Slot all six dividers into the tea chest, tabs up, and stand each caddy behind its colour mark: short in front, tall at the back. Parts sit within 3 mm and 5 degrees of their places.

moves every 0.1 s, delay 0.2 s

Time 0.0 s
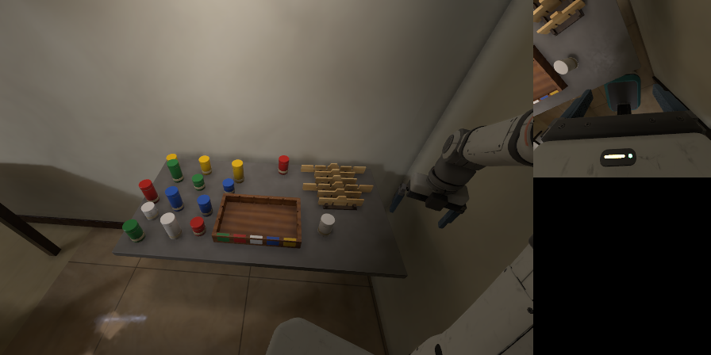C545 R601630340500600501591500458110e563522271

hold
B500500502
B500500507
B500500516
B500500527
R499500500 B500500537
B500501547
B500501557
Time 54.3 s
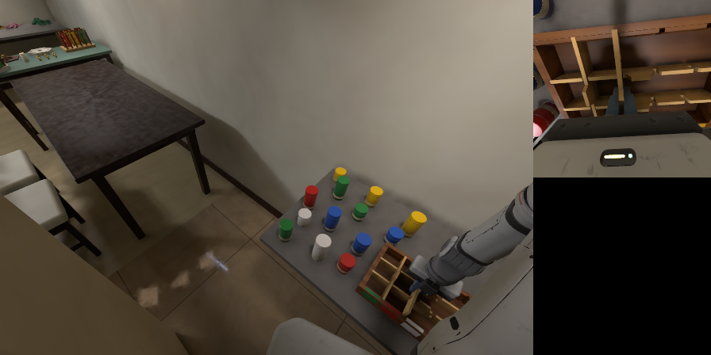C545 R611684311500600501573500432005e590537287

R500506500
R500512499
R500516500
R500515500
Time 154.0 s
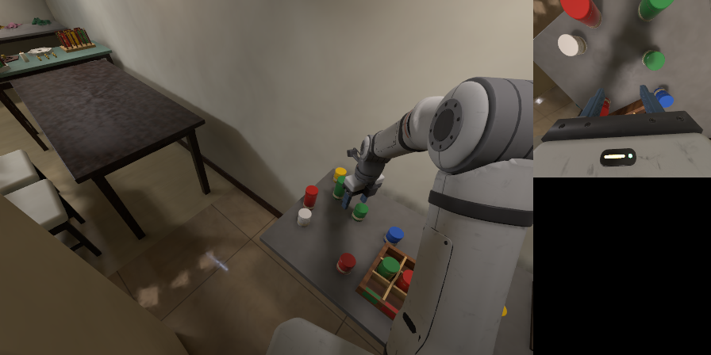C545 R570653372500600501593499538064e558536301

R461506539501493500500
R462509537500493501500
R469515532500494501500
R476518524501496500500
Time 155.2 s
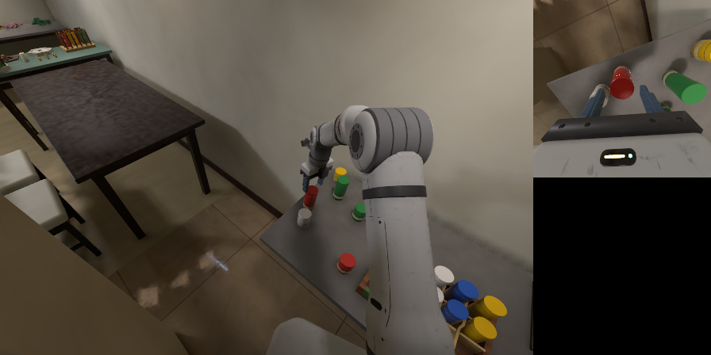C545 R543664399499600501585500553064e546554321

R500524499
R500531499
R500528499
R500519500500500500492
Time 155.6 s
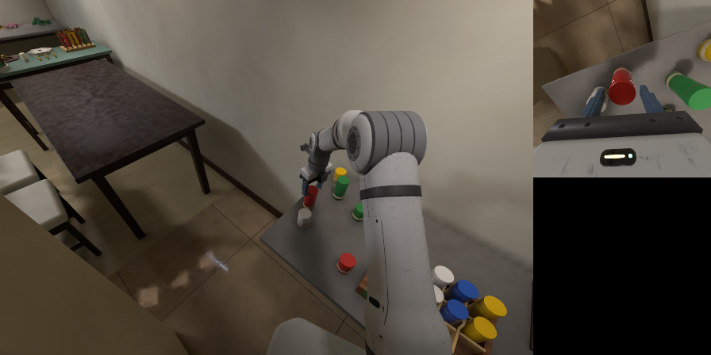C545 R543671399499600501585500553064e546556323

R500509500
R500505500
hold
hold
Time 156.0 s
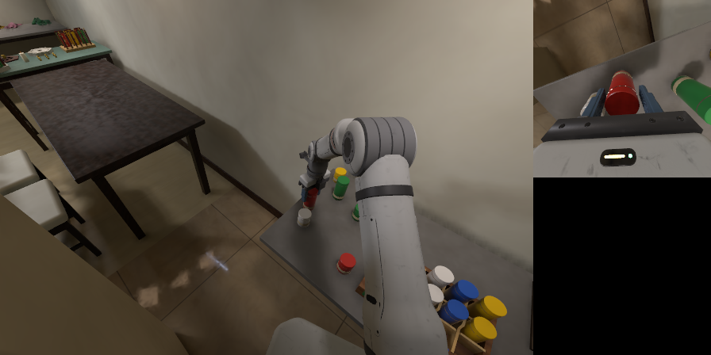C545 R543678399499600501585500553056e545561326

R500499500500500500485
hold
hold
hold
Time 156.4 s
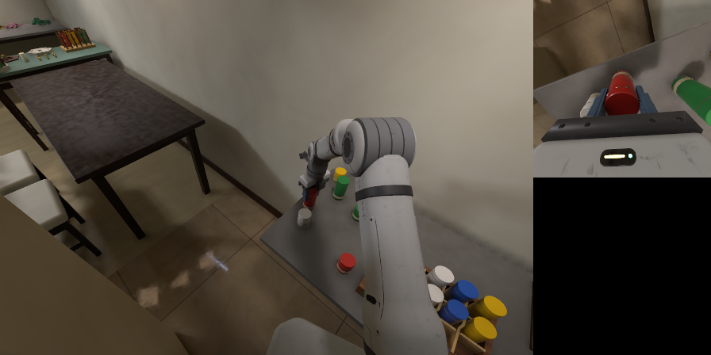C545 R543678399499600501585500553048e546561326

R500499499500500500492
R500494499
R501487499
R505477496
R510470490500502500500
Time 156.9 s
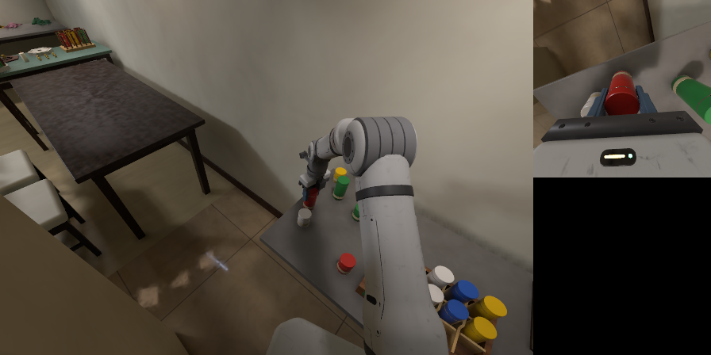C545 R543677399499600501585500553048e545560326

R519466481500504500500
R527467472500506500500
R533471467500507500500
R535475465500507500500
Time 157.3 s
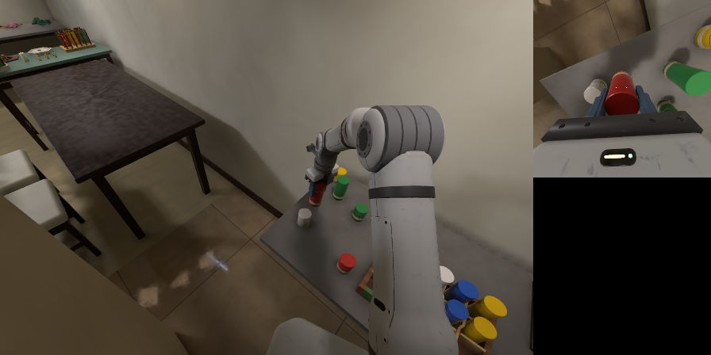C545 R549665393499600501587500550048e548552320

R535478464499507500500
R536479464499507500500
R536481463499508500500
R537482463500508499500
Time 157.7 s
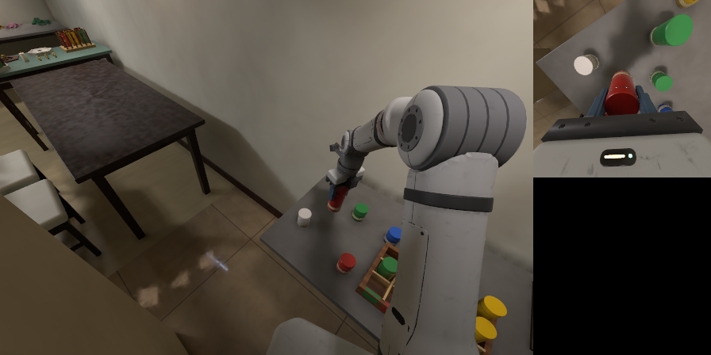C545 R563655379499600501592501540048e555540307

R537483463500508499500
R537484462500507500500
R537486462499507500500
R538487462499508500500
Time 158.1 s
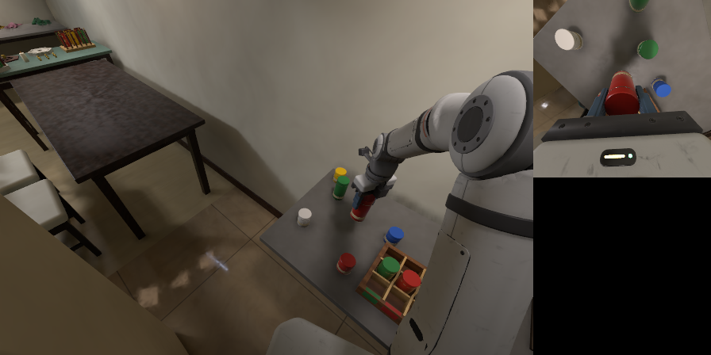C545 R579647363499600502596500529048e560531294

R538489463499508499500
R538492462500508499500
R538496461500508500500
R538500462499508500500
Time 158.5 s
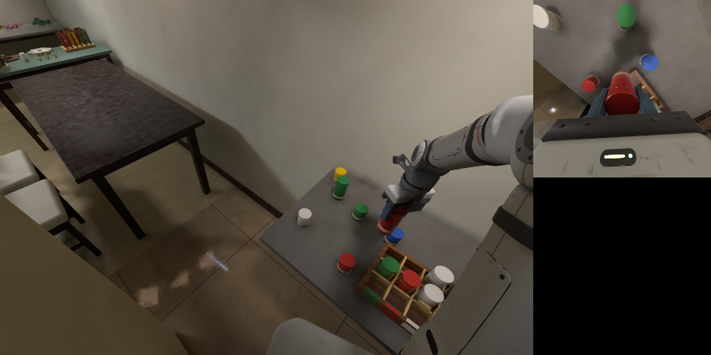C545 R595643348500600501598500519048e565526282

R536509464499507499500
R532518468499507499500
R523526477500505500500
R514529487500503500500
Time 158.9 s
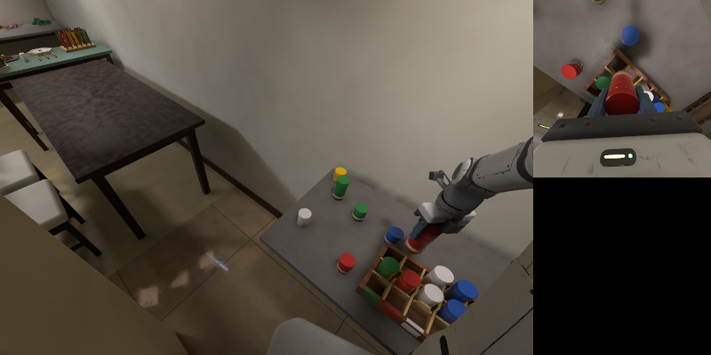C545 R611644332500600501600500508048e569524275

R506524495
R501516498
R500508499
R500504500
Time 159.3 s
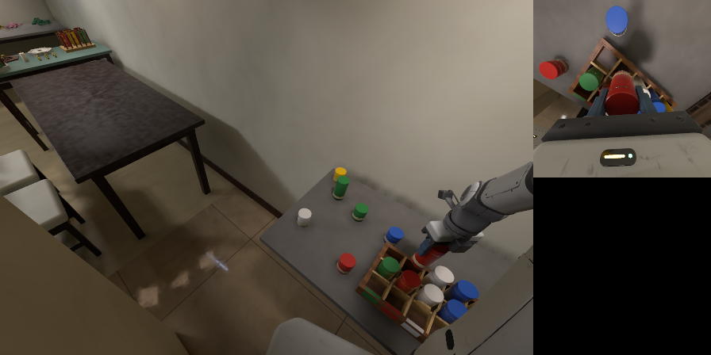C545 R616655327500600501600500504048e576527277

hold
hold
hold
R500504500
R500511500
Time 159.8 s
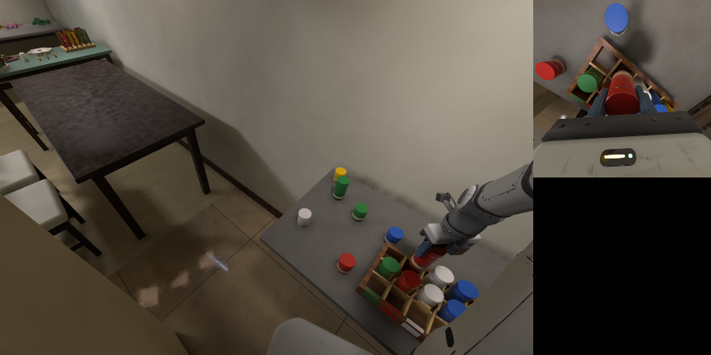C545 R616657327500600501600500504048e577528279

R500522500
R500530501
R500533500
R500532500
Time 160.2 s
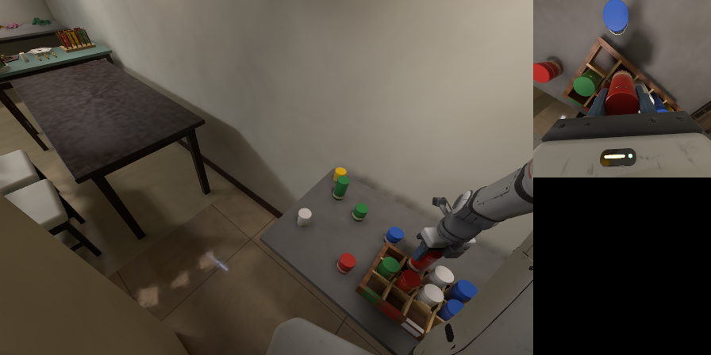C545 R616663327500600501600500504048e580530282

R500524499
R500515500
R499507500
R499504500500500500516
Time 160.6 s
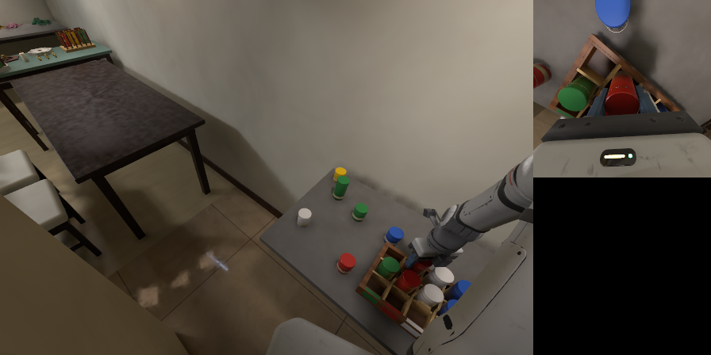C545 R616675327500600501600500504048e586536289

hold
hold
hold
hold
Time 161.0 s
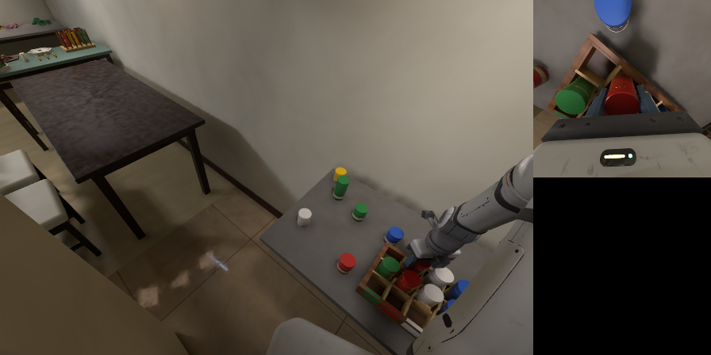C545 R616677327500600501600500504055e587538291

hold
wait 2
R500494500
R500487500
R500476500
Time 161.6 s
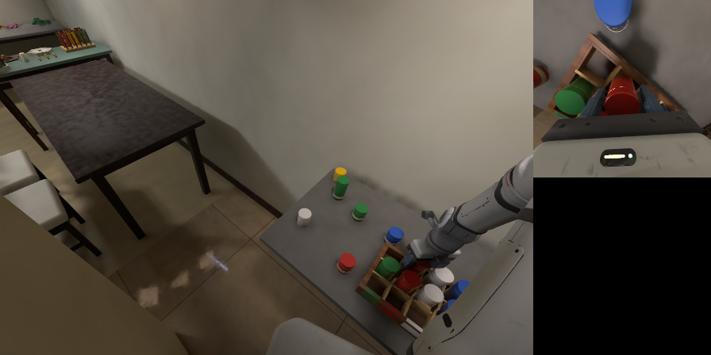C545 R616677327500600501600500504064e587538291

R499467501
R496465510
R490469522
R485477536
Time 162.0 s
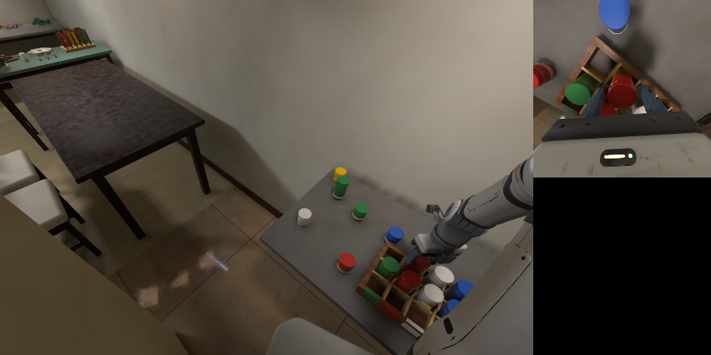C545 R616668327500600501600500504064e582533285

R480483545
R478488549
R478491551
R478493551
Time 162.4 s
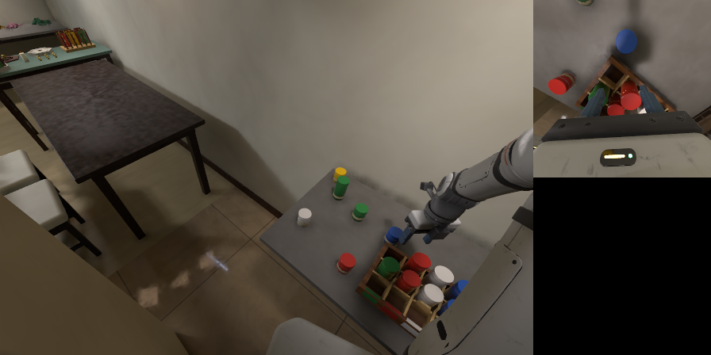C545 R610657341500600501600500504064e576531286

R477495551
R477496551
R477497551
R478498552
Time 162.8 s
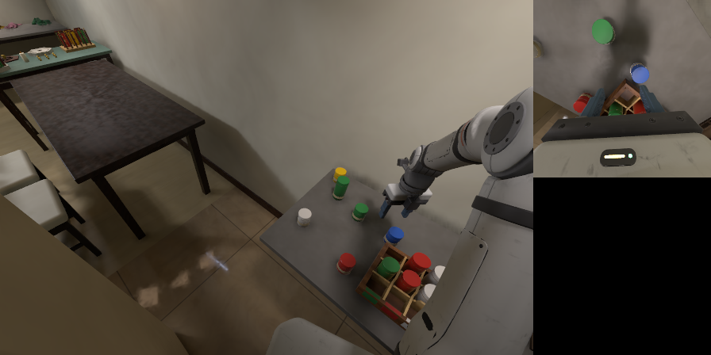C545 R600654362500600500600500504064e571535296

R478500551
R478501551
R477502551
R477505551
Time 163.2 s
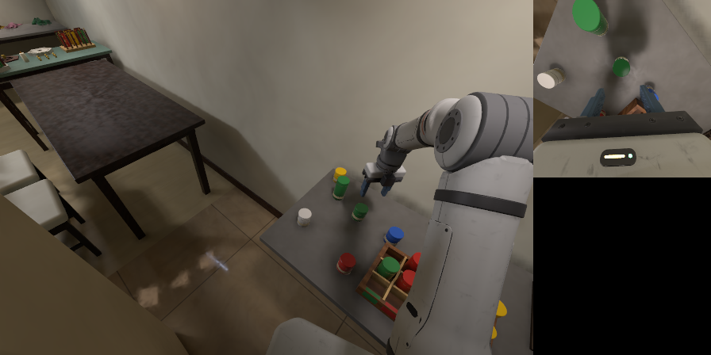C545 R591653383500600500600500504064e568544309

R478510549
R483515540
R487519530
R493518516
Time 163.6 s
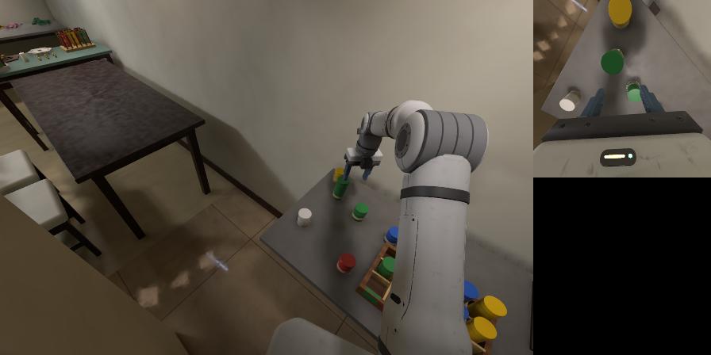C545 R581655404500600500600500504064e564557322

R497515506
R500508501
R500503500
R500501500
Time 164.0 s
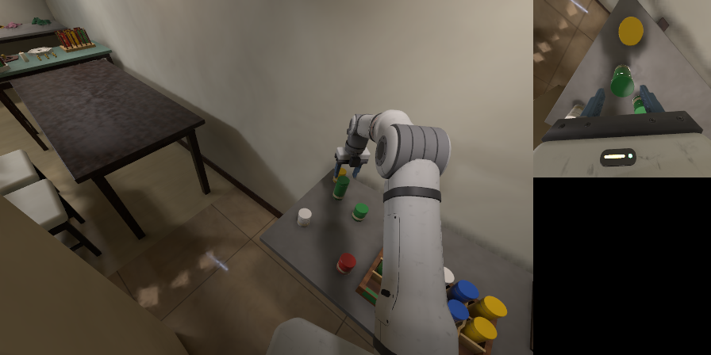C545 R577663413500600500600500504064e563566328

hold
hold
hold
R500506499
R500513499
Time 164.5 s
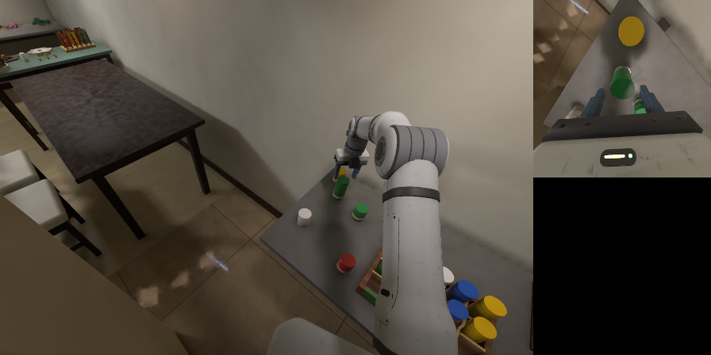C545 R577664413500600501600500504064e563567329

R500524499
R500530500
R500528499
R500519500500500500492
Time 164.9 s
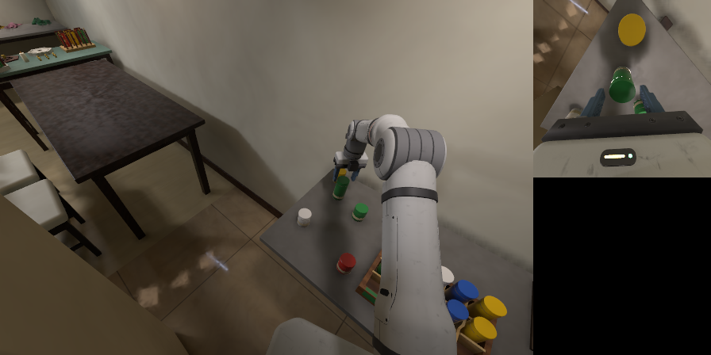C545 R577669413500600501600500504064e563569330

R500510500
R500505500
hold
hold
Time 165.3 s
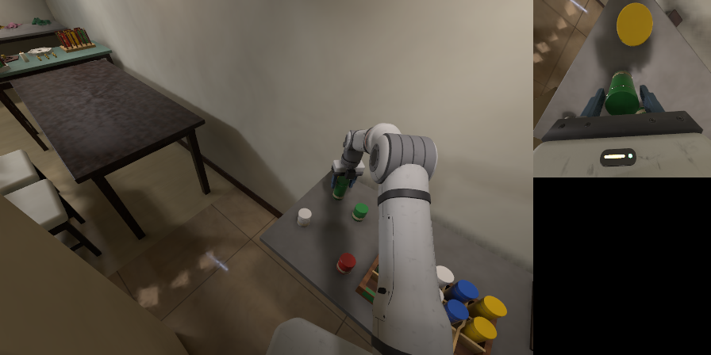C545 R577678413499600501600501504059e564574332

R500499499500500500485
hold
R500500500
hold
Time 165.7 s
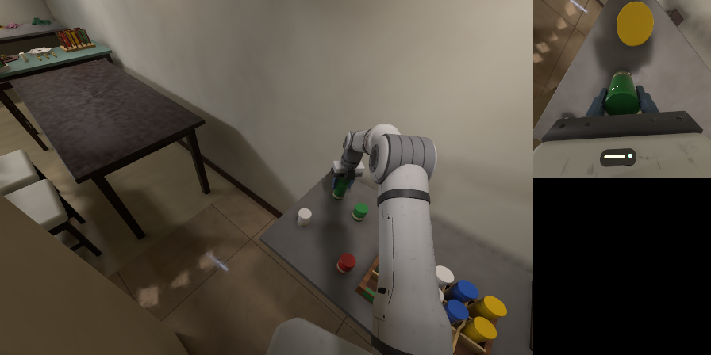C545 R577678413500600501600500504048e564574332

R500499500500500500492
R500494500
R500487500
R500475498
R502464495
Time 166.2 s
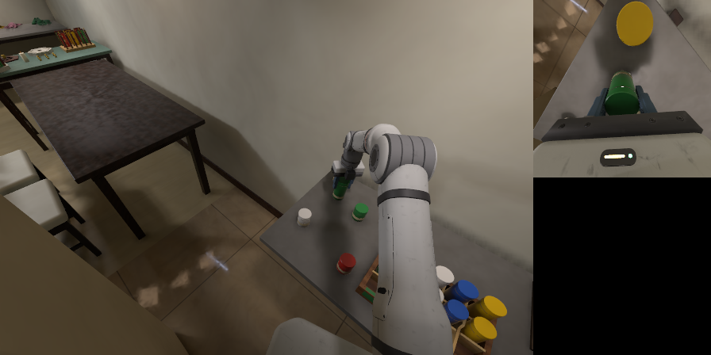C545 R577678412499600501600500504047e563573332

R505454488
R507452479
R510457469
R514464461
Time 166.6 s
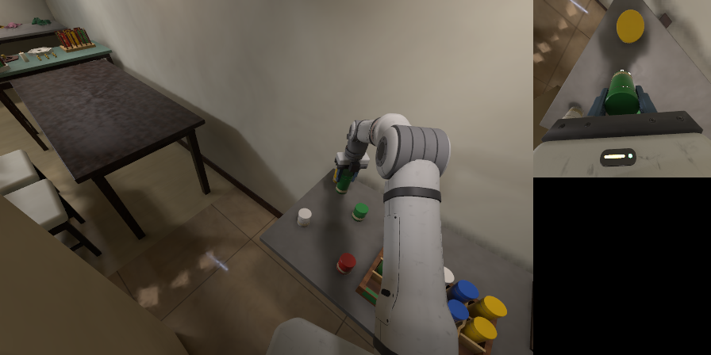C545 R578664410500600501600500504047e563565327

R517474454
R518481450
R518489448
R518493448
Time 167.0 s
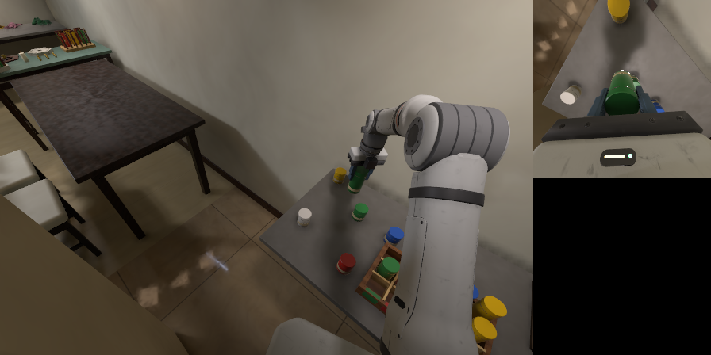C545 R584649395499600501600501504047e565548314

R519497447
R519500447
R519502447
R518503448
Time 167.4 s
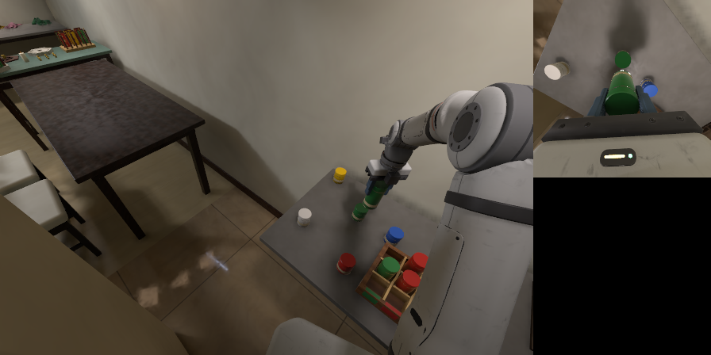C545 R592646373499600501600500504047e567536299

R518506448
R518509450
R515514457
R511517467
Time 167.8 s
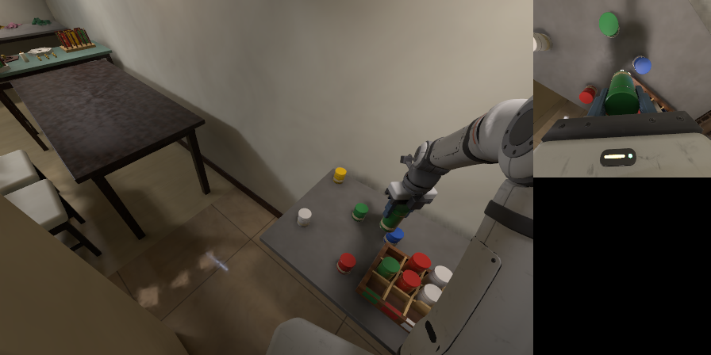C545 R600648351499600501600500504047e569529287

R507517482
R503513493
R501508498
R500504500
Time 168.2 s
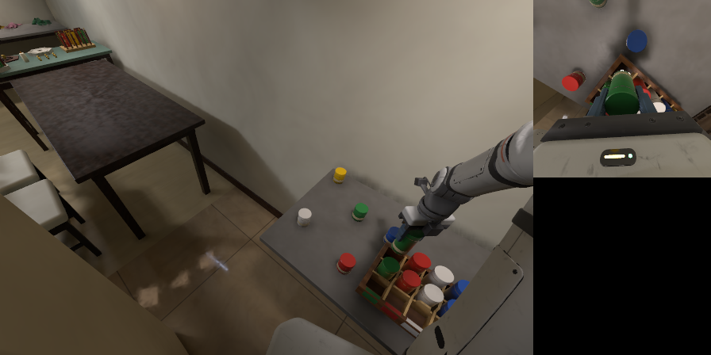C545 R605654337500600501600500504047e572528282

hold
hold
hold
hold
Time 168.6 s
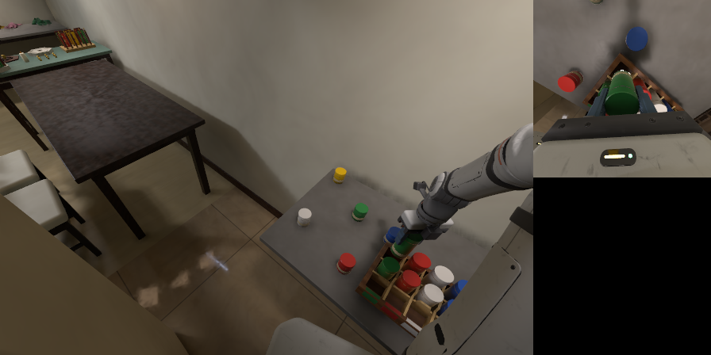C545 R605657337500600501600500504047e573529284

R500505500
R500512500
R499522500
R499529500
R499533500
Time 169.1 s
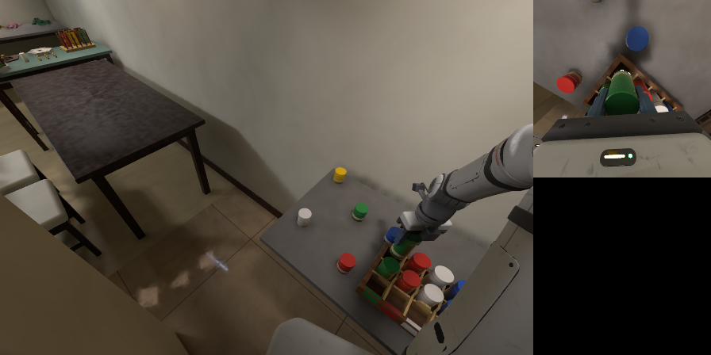C545 R605659337500600501600500504047e574530285

R500532500
R500524499
R500515499
R500508500
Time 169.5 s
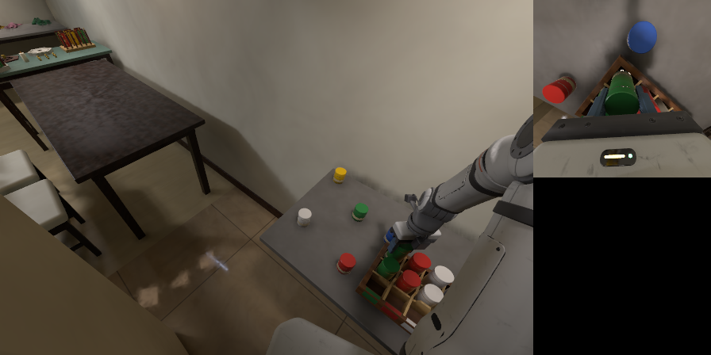C545 R605672337500600500600500504047e578536293

R500504500500500500516
R500501500
hold
hold
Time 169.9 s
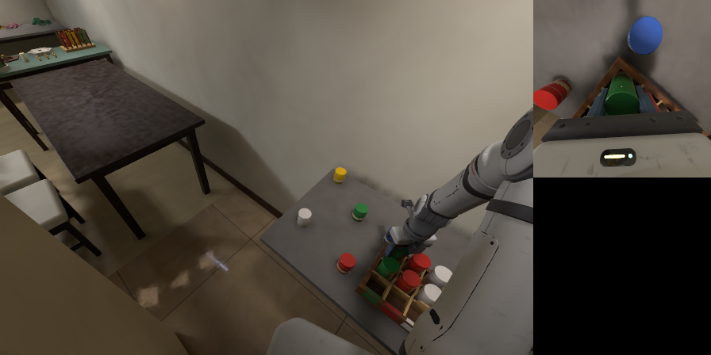C545 R605677337500600501600500504047e580538296

hold
hold
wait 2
R500494500
R500487500
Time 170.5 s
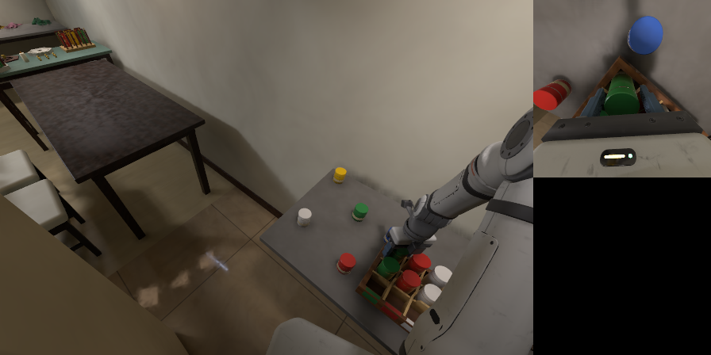C545 R605677337500600501600500504063e580538296

R500475500
R498467501
R490466506500503500500
R480472512500507500500
